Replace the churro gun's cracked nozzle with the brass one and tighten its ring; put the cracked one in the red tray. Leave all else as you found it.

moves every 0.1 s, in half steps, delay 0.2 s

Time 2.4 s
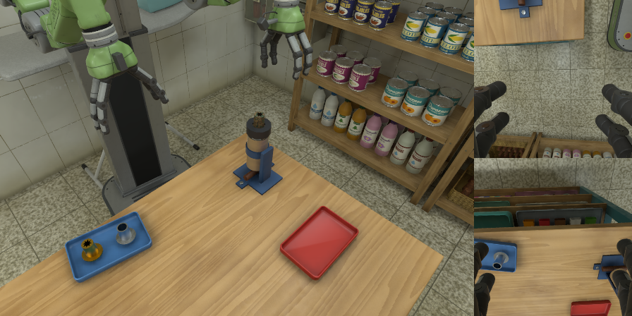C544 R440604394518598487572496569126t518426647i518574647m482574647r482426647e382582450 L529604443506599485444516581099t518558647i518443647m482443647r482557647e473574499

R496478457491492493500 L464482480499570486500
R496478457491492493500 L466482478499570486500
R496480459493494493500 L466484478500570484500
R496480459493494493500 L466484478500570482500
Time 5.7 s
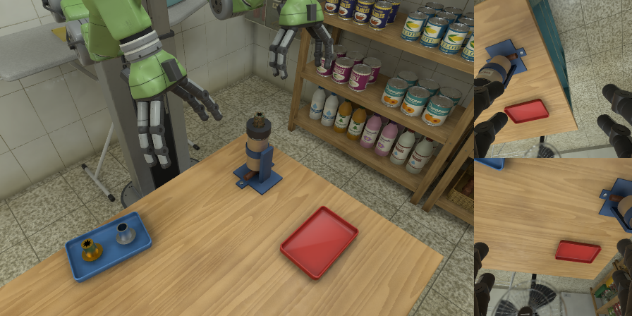C544 R476593360534591477555500584126t518426647i518574647m482574647r482426647e415579428 L538593423511595472592501539100t518558647i518442647m482442647r482558647e491578493

L483492504500500498500
hold
hold
hold
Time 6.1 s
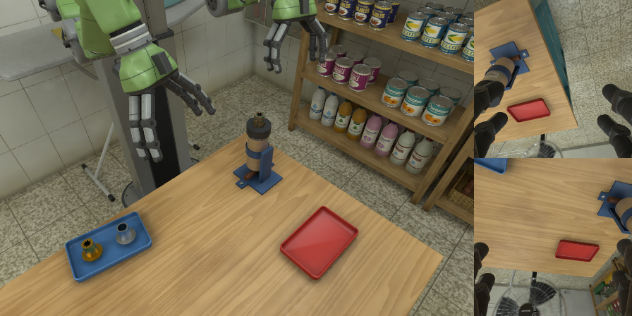C544 R471591362536590476555500584126t518426647i518574647m482574647r482426647e416579429 L533591425513595471592499539100t518558647i518442647m482442647r482558647e492577493

hold
L496496504
hold
hold
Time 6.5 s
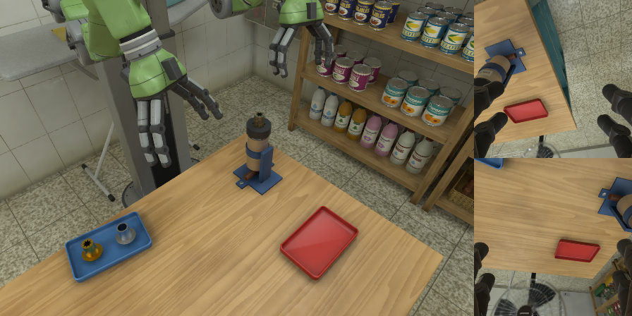C544 R475592360535591477555500584126t518426647i518574647m482574647r482426647e417579428 L537593423512595472592500539100t518558647i518442647m482442647r482558647e492578493

R490500485500512500500t500503500i500498500m500498500r500502500 L485500488507532493500t500494500i500502500m500502500r500498500
R489502467502524502500t500508500i500492500m500492500r500508500 L479506472516564486500t500492500i500507500m500507500r500493500
R488502459502530502500t500512500i500488500m500488500r500512500 L476506465518580482500i500511500m500511500r500489500
R486502458500530500500t500511500i500489500m500489500r500511500 L473506467516582482500t500494500i500510500m500510500r500490500e499484474
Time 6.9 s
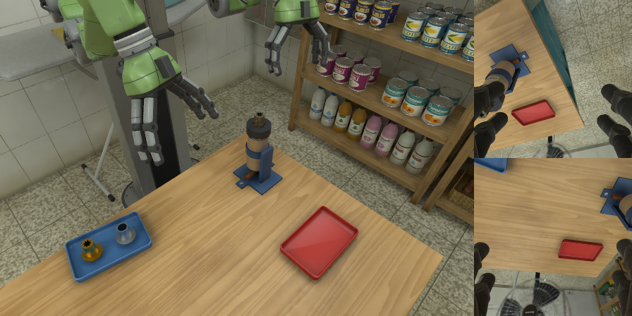C544 R472592359534591475559500580126t518428647i518572647m482572647r482428647e416579428 L533592422511596473597496524096t518555647i518443647m482443647r482557647e492577492

R482500462498530500500t500508500i500489500m500489500r500511500 L469504471516582484500t500495500i500504500m500504500r500496500
R480498464498532500500t500505500i500489500m500489500r500511500 L467500472516582486500t500503500i500503500m500503500r500497500
R480500464498530500500t500504500i500489500m500489500r500511500 L467502472515584488500t500494500i500516499m500516499r500484499
R483500466498528498500t500505500i500489500m500489500r500511500 L469504469513584487500t500501500i500501500m500501500r500499500
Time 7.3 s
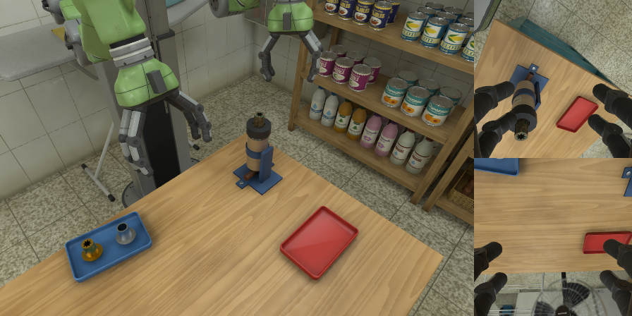C544 R470592350527591469575500566101t518441647i518558647m482558647r482442647e418577425 L528593415509598480592484465079t518547647i518453647m482453647r482547647e492575486

R490500479498518498500t500507500i500489500m500489500r500511500 L471506467513584489500t500496500i500504500m500504500r500496500
Rt500508500i500489500m500489500r500511500 L471504469513584491500t500500499i500493500m500493500r500507500
R500498502t500509500i500489500m500489500r500511500 L471504471513584493500t500499500
R500498504t500509500i500488500m500488500r500512500 L469504471513584493500
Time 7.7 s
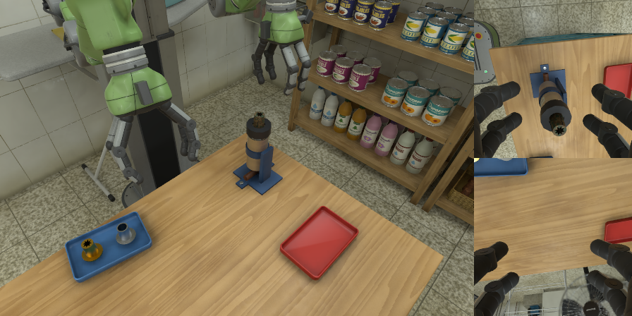C544 R466593343523591464585499552081t518448647i518545647m482545647r482455647e419577422 L521595408506599486553485417072t518546647i518458647m482458647r482542647e492572479

Rt500509500i500488500m500488500r500512500 L469504471511586495500
Rt500508500i500495500m500495500r500505500 L471502471510586497500
Rt500511500i500494500m500494500r500506500 L471504471510584497500
Rt500512500 L471504469508584499500
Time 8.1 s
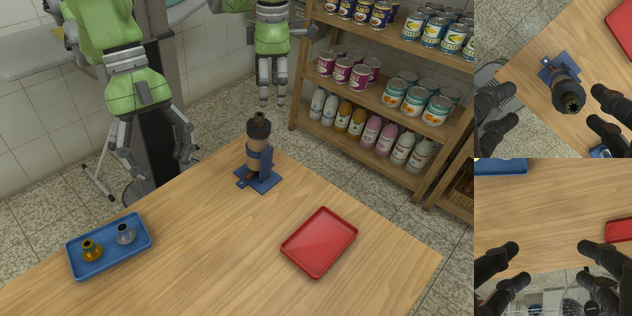C544 R466592343523590464585500552056t518459647i518531647m482531647r482469647e419577422 L515596401503600493493493400076t518546647i518454647m482454647r482546647e492568473

Rt500503499i500493498m500493498r500507498 L471504471508584501500
Rt500510497i500482495m500482495r500518495 L473502473508578503500
Rt500502500i500499500m500499500r500501500 L482500484504550502500
Rt500509498i500492498m500492498r500508498
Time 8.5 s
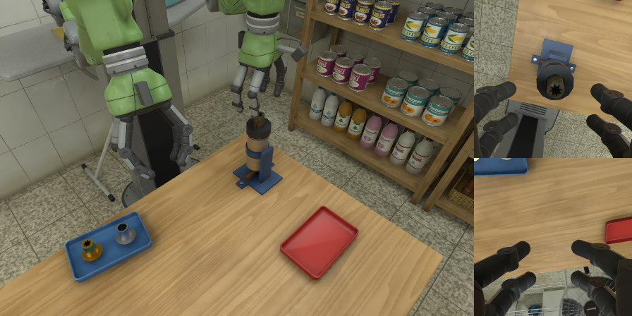C544 R467593343523591464585500552041t518470647i518527647m482527647r482473647e419577422 L510597395501600498443499418076t518546647i518454647m482454647r482546647e491564465

Rt500499501i500509502m500509502r500491502
hold
hold
hold
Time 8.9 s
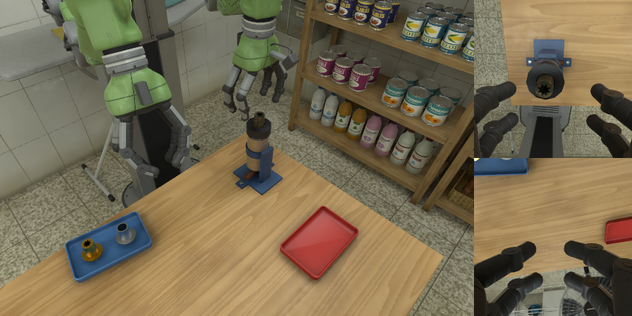C544 R466592343523590464585500552030t518475646i518521645m482521645r482479645e419577422 L507597393500600500427500432076t518546647i518454647m482454647r482546647e490562463

R502498502 L502500504
L501498506
R502498502 L501498506
hold
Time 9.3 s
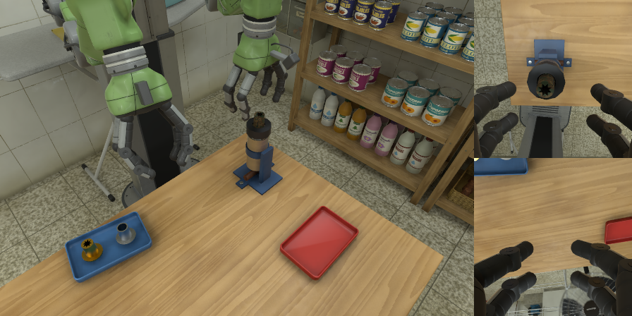C544 R467592343523591464585500552038t518473646i518527646m482527646r482473646e419577422 L508597393500600500427500432076t518546647i518454647m482454647r482546647e490563463

hold
hold
L506520505500502498500t500495500i500505500m500505500r500495500
L510542505500504498500
L514556505500506500500t500495500i500505500m500505500r500495500
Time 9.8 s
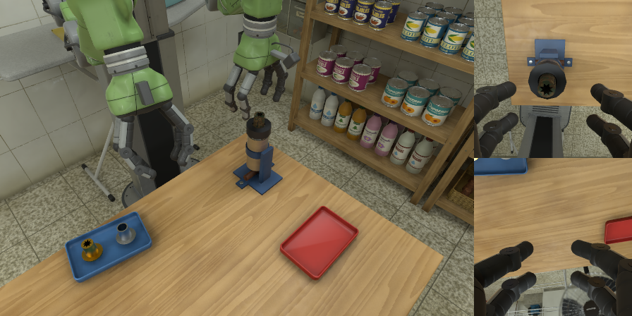C544 R467592343523591464585500552038t518473646i518527646m482527646r482473646e419577422 L508597393500600500427500432076t518546647i518454647m482454647r482546647e490563463

L514556505t500495500i500505500m500505500r500495500
L510552505500504500500t500495500i500505500m500505500r500495500
L502542504t500495500i500505500m500505500r500495500
L498528502t500495500i500505500m500505500r500495500
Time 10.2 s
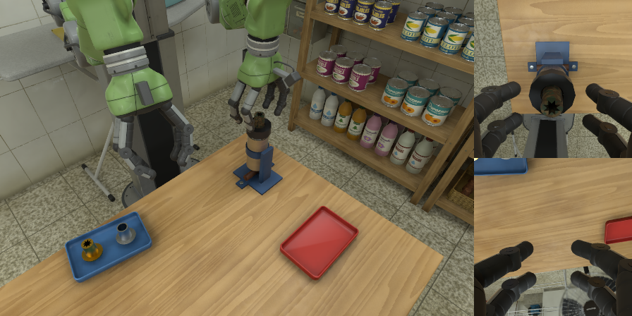C544 R467592343523591464585500552038t518473646i518527646m482527646r482473646e419577422 L510606394500600500425500434066t518541647i518459647m482459647r482541647e491572464

L498520504t500495500i500505500m500505500r500495500
Lt500495500i500505500m500505500r500495500
L500502502500498500500t500495500i500505500m500505500r500495500
Lt500499500i500505500m500505500r500495500
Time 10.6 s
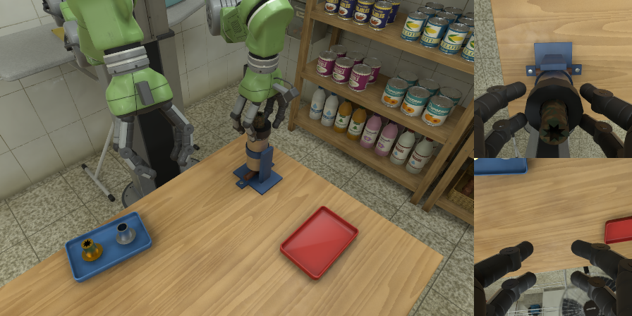C544 R467592343523591464585500552038t518473646i518527646m482527646r482473646e419577422 L511614394500600500424501435054t518535647i518465647m482465647r482535647e491579464

Li500505500m500505500r500495500
Li500505500m500505500r500499500
Lt500493498i500508498m500508498r500492498
L500498504498492500500t500483495i500521493m500521493r500478493
L500498504498456500500t500474491i500533486m500533486r500465486
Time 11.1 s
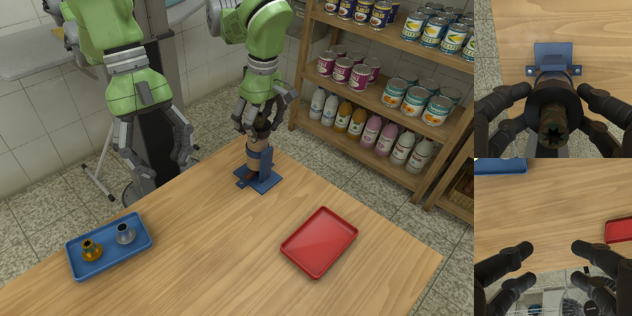C544 R467592343523591464585500552038t518473646i518527646m482527646r482473646e419577422 L511615394500600501424501435045t518532647i518471647m482470647r482531647e491579464

L500496502500414500500t500473491i500535485m500535485r500463485
L498496502500392500500
L498496502500388500500
L500496502498388500500t499477492i500533487m500533487r500466487
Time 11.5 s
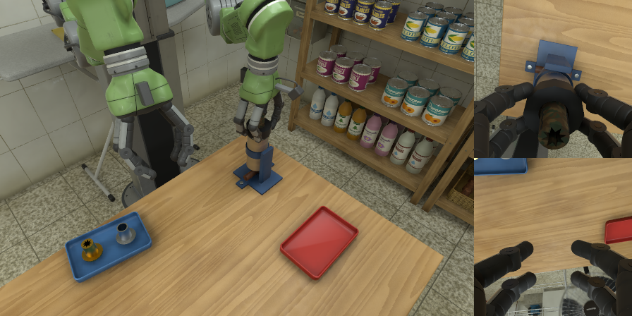C544 R467593343523591464585500552038t518473646i518527646m482527646r482473646e419577422 L510615394500600500448500415040t519528646i518473646m482473646r482528646e491578464

L500494502498388500500i500532487m500532487r500467487
L498494502500388500500t499478493i500531488m500531488r500468488
L500494500500388500500t499479493r500469488
L500494500500388500500m500530489
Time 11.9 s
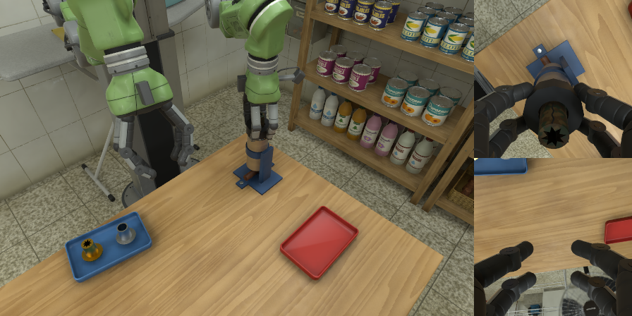C544 R467592343523591464585500552038t518473646i518527646m482527646r482473646e419577422 L510615394500600500526500403039t519528646i518473646m482473646r482528646e491573466

L500494500498388500500i500530489
L500494500498388500500
L500494500500388500500
L500494498500388500500
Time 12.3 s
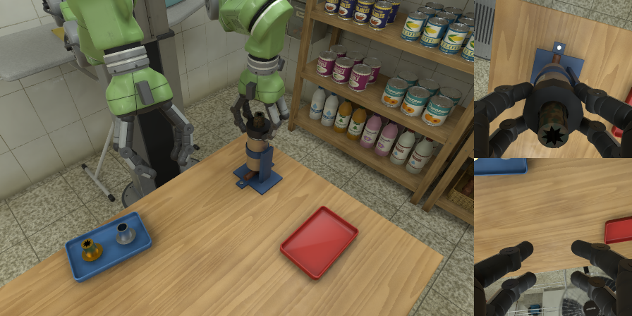C544 R467592343523591464585500552038t518473646i518527646m482527646r482473646e419577422 L510615393500600500588500452040t519528646i518472646m482473646r482528646e491569467

L502494500498388500500
L502494500498388500500r500470489e502488496
L502494500500390500500
L502494500500390500500
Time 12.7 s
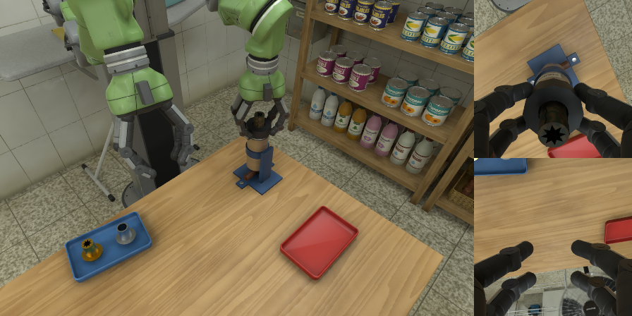C544 R467592343523591464585500552038t518473646i518527646m482527646r482473646e419577422 L510615393500600501598500522040t519528646i518472646m482473646r482528646e490564467

L502494500498388498500e500492498
L504494500498388498500e500500496
L504494500500388500500e502500496
L504494502500388500500
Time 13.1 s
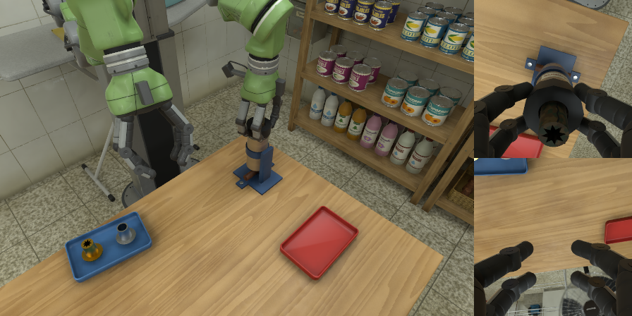C544 R467592343523590464585500552038t518473646i518527646m482527646r482473646e419577422 L510615393500600500543500590040t519528646i518472646m482473646r482528646e490561467

Re500498498 L504494502498388500500e502500498
L504494502498388500500e502502498
L504492504500388500500t499479493m501528489r501470489e502500496
L504492504500388500500e500498496
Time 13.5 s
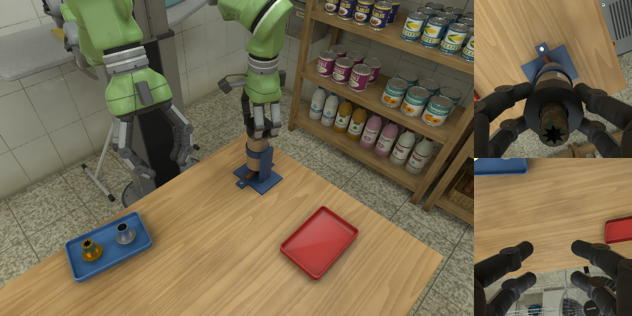C544 R467592343523591464585499552038t518473646i518527646m482527646r482473646e419577422 L511615393500600500464500593040t519528646i518473646m482473646r482528646e490561468

R500500504 L502492504500390498500e500498498
L502492504498388498500e500500498
L502492504498388500500e500498498
L502492504498388500500e502498498
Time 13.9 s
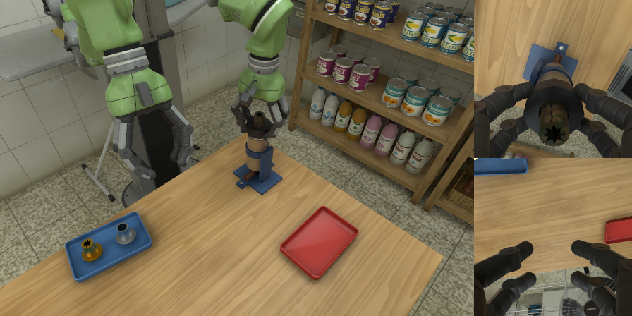C544 R467593343523591464585499552038t518473646i518527646m482527646r482473646e419577422 L511615394500600500412500547040t519528646i518473646m482473646r482528646e490561468

L500492504500390500500i501529489e500494496
L500492504500398498500e500494496
L500492504500408500500
L500492504498430500500
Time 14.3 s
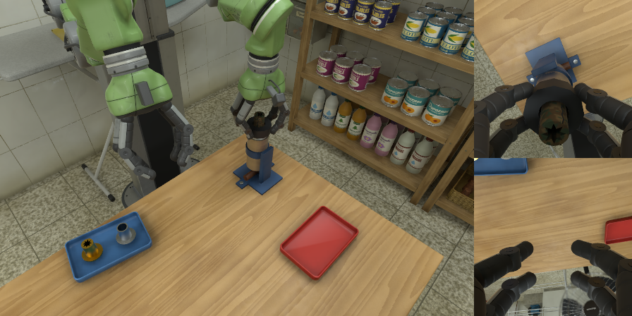C544 R467593343523591464585500552038t518473646i518527646m482527646r482473646e419577422 L511615394500600500409500460040t519528646i518473646m482473646r482528646e490561468

L500492504500464500500
Re502502498 Le500482498
hold
hold
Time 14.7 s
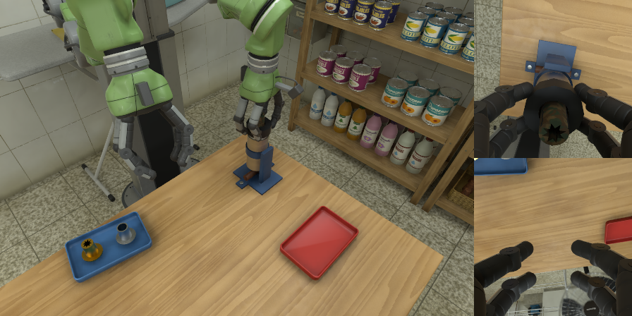C544 R467593343523591464585499552038t518473646i518527646m482527646r482473646e419577422 L510615394500600500438500422040t519528646i518473646m482473646r482528646e490559468

hold
Lt500488497i500516495m500516495r500483495
Lt500499500i500502500m500502500r500498500
Lt500501500i500499500m500499500r500501500
Lt500501500i500499500m500499500r500501500
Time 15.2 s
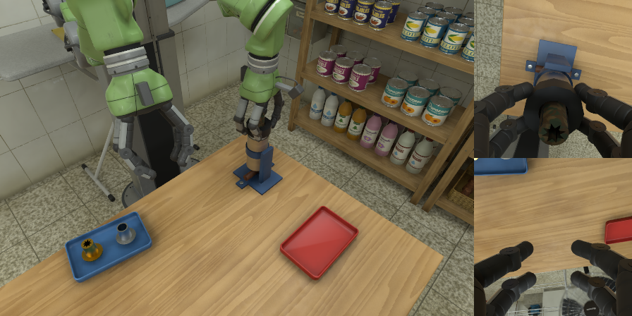C544 R467593343523591464585500552038t518473646i518527646m482527646r482473646e419577422 L510615394500600500439500421041t519529646i518472646m482473646r482529646e490558468

L500496504500502500500t500501500i500499500m500499500r500501500
L500498504500510500500t500502500i500498500m500498500r500502500e502508496
Re502500496 L500500502500546500500t500503499i500497499m500497499r500503499e503522494
L500500502500586500500t499503499
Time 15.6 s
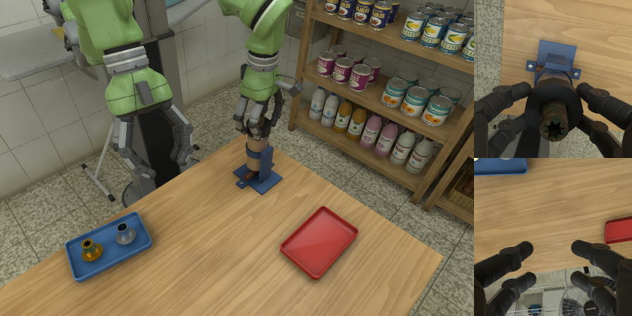C544 R467592343523590464585500552038t518473646i518527646m482527646r482473646e419577422 L510614394500600500438500421045t519531647i518470647m482470647r482531647e490558468

L500500502500606500500t500501500r500501500
L500500504500610500500i500498500m500498500
L500502504500612500500i500499501
L500500504500612500500m500499501
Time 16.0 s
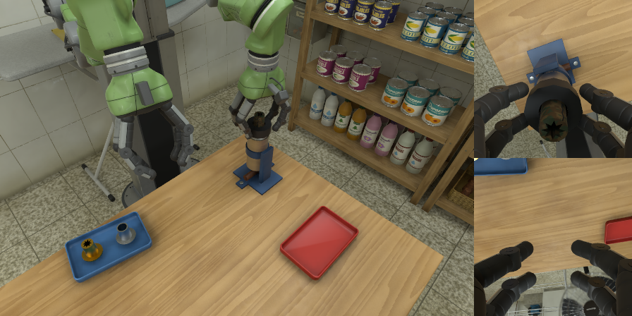C544 R467593343523591464585500552038t518473646i518527646m482527646r482473646e419577422 L511614393500600500408500462051t519534646i518467646m482468646r482534646e490562468

L500500502500612500500t499500500
L500500502502612500500
L500498502500610500500
L500498502500610500500
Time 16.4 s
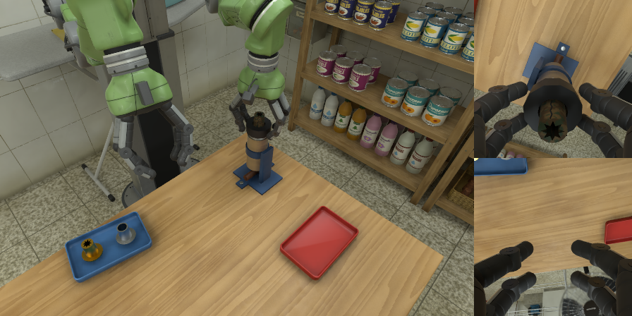C544 R467593343523591464585500552038t518473646i518527646m482527646r482473646e419577422 L510614394500600500409500541051t519534647i518466647m482466646r482534647e490565467

L500498504500612500500
L500498502500612500500
L500498502500612500500
L500500502500610500500
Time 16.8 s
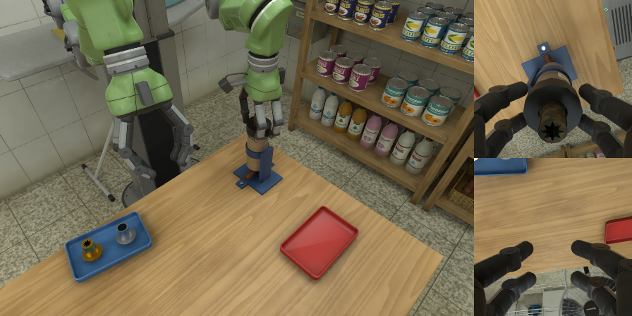C544 R467593343523591464585500552038t518473646i518527646m482527646r482473646e419577422 L510614394500600500476500597051t518534647i518466647m482466647r482534647e491569467

L500500502500610500500
L500500502500612500500
L500498504500612500500e500502496
L500498504500612498500
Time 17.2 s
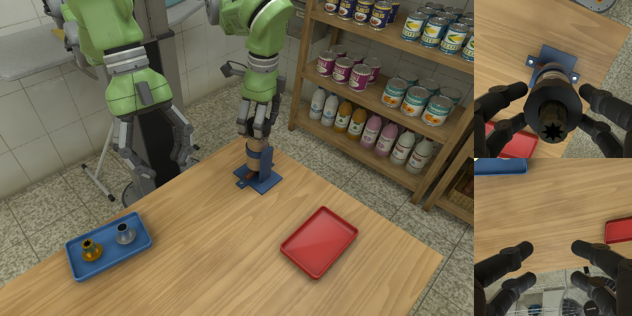C544 R467593343523591464585500552038t518473646i518527646m482527646r482473646e419577422 L511614393500600500545500589051t518534647i518466647m482466647r482534647e491572466

L500498504500610498500e501500494
Re505506494 L500500504502610500500e500498496
L500498502500612500500e502494496
L500500502500612500500
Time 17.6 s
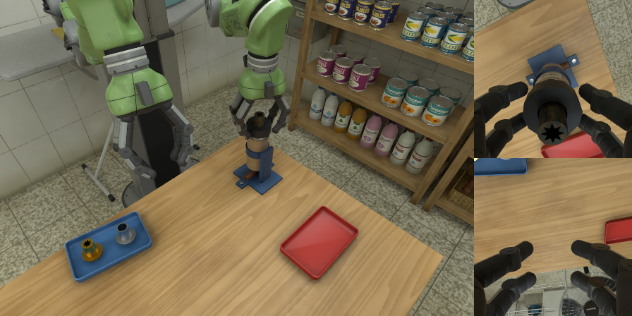C544 R467593343523591464585499552038t518473646i518527646m482527646r482473646e419577422 L511614394501600500596499529051t518534647i518466647m482466647r482534647e491573465

L500498502500612500500e502500496
L500498502500612500500
L500498502500610500500
L500500504500610500500
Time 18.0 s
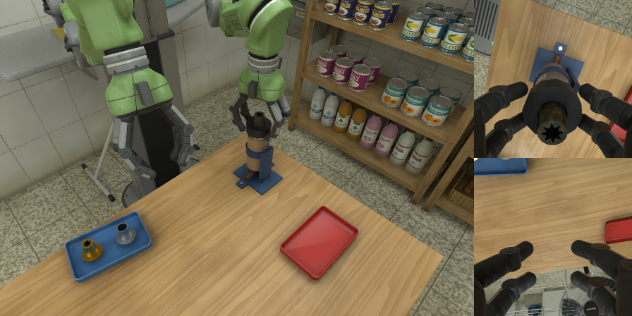C544 R467593343523591464585500552038t518473646i518527646m482527646r482473646e419577422 L511614394500600500587500450051t518534647i518466647m482466647r482534647e491573465

L500500504500612500500
L500498504500612500500
L500498502500610500500
L500500502500610500500
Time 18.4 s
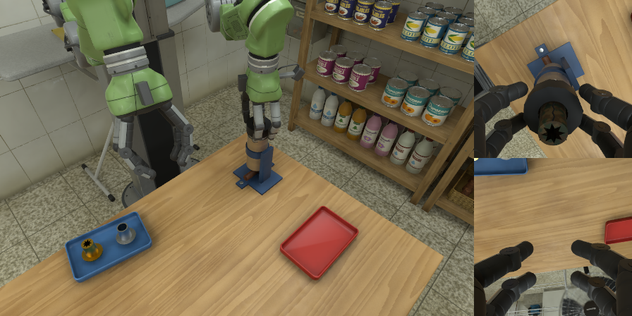C544 R467593343523591464585500552038t518473646i518527646m482527646r482473646e419577422 L511614394500600500524500403051t518534647i518466647m482466647r482534647e491576464

L500500504500612500500
L500498504500604500500
L500498504500566500500
L500498502
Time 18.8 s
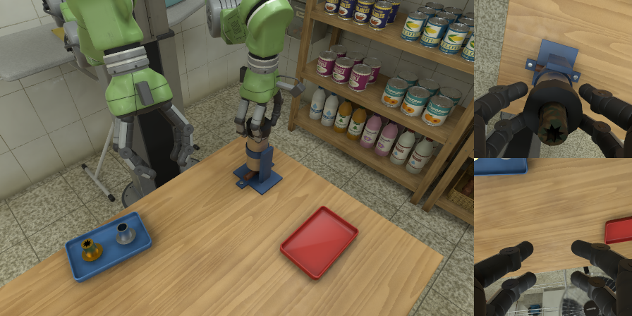C544 R467593343523591464585500552038t518473646i518527646m482527646r482473646e419577422 L511614393500600500446500416051t518534647i518466647m482466647r482534647e491579463

L500498502500504500500
hold
hold
Lt500497500i500503500m500503500r500497500
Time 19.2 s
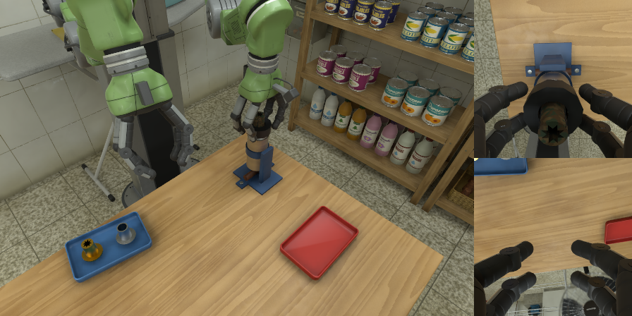C544 R467593343523591464585500552038t518473646i518527646m482527646r482473646e419577422 L511615393500600500424501435051t518534647i518466647m482466647r482534647e492580463

L500498504500498500500t500495500i500505500m500505500r500495500
Li500505500m500505500r500495500
L500498504500498500500t500495500i500505500m500505500r500499500
Lt500495499i500507498m500507498r500492498
L500498504500490500500t500485496i500521494m500521494r500478494
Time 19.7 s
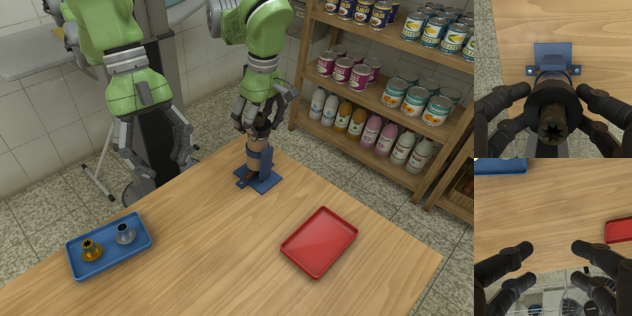C544 R467593343523591464585500552038t518473646i518527646m482527646r482473646e419577422 L510614393500600500424501435045t518530647i518469647m482469647r482531647e491580463

L500498504498454500500t500476492i500533487m500533487r500465487
L500498502498414500500t500474490i500536485m500536485r500464485
L500496504500394500500
L500496504500388500500t500477492i500533487m500533487r500467487
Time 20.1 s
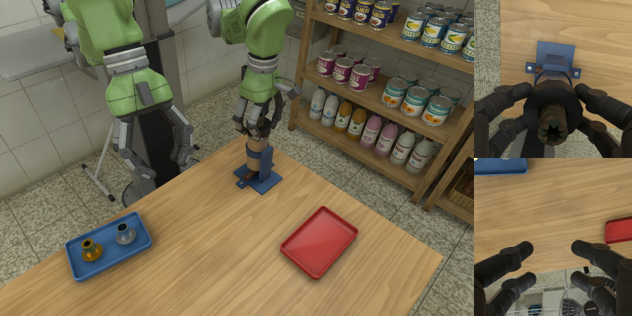C544 R467593343523591464585500552038t518473646i518527646m482527646r482473646e419577422 L510615394500600500434500425041t518528646i518472646m482471646r482529646e491579463

L500496502500388500500t500478492i500532487r500468487
L500496502498388500500i500532488m500531488r500468488
L500496502498388500500t499479492i500531488r500469488
L500496502500388500500
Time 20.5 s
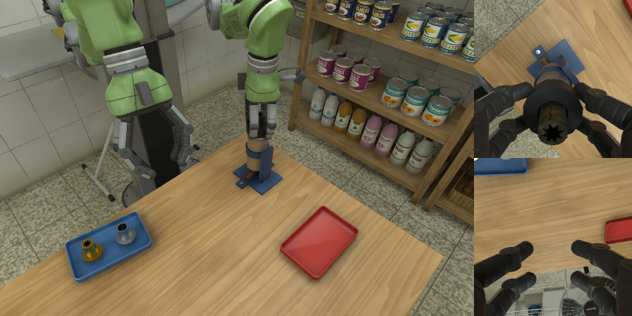C544 R467593343523591464585500552038t518473646i518527646m482527646r482473646e419577422 L510614394500600500517500402040t519527646i518472646m482472646r482528646e491575465

L500496502500390500500t499480493m500530489
L500496502500390500500
L500496504498390500500
L500494504498388498500t499479493m500531488
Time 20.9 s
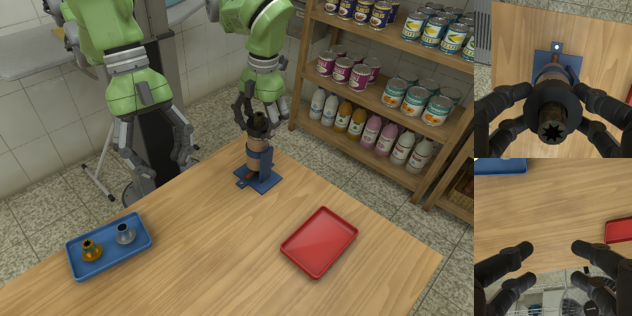C544 R467593343523591464585500552038t518473646i518527646m482527646r482473646e419577422 L510614394500600500583500444040t519528646i518472646m482472646r482528646e491570466

L500494502500388498500
L500494502500388500500
L500494502498388500500
L500494502498388500500
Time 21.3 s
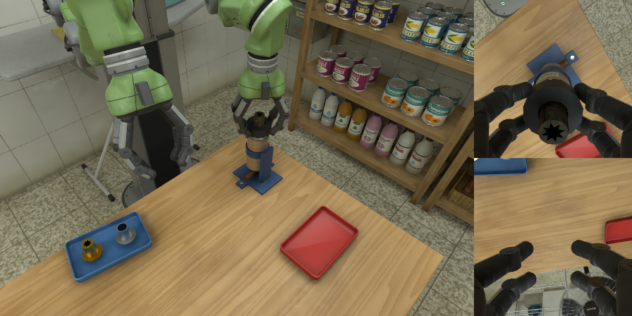C544 R467593343523591464585500552038t518473646i518527646m482527646r482473646e419577422 L510614394501600501598499522040t519528646i518472646m482472646r482528646e490566467

L500494502500390500500
L500494502500390500500e502494496
L500494502500388500500e500502496
L500494502500388500500e500502496
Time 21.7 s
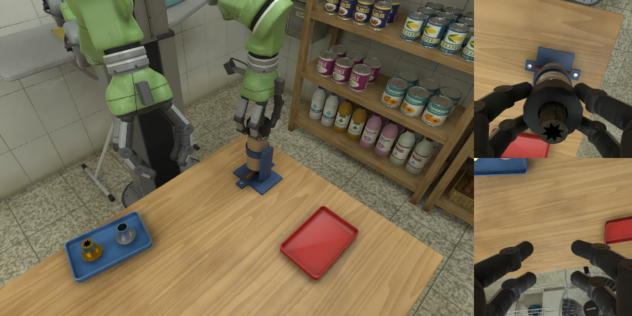C544 R467593343523591464585500552038t518473646i518527646m482527646r482473646e419577422 L510614394500600500552500586040t519528646i518472646m482472646r482528646e490561468

L500494502500390500500e500498496
L500494502498390498500i501531489m501530489r501469489e500498498
L500494502498388498500e500500498
L500494502500388500500e502498496
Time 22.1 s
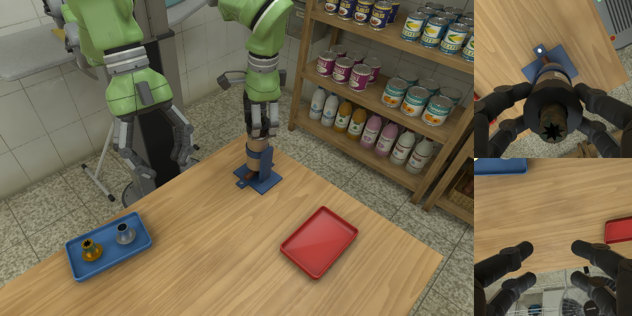C544 R467593343523590464585500552038t518473646i518527646m482527646r482473646e419578422 L510614394500600500474500596040t519528646i518472646m482472646r482528646e490561468

L500494502500388500500e502498496
L500494502498388500500i501530489m501530489r501470489e502498498
L500494504498388500500e502496498
L500494504498388500500e502496496
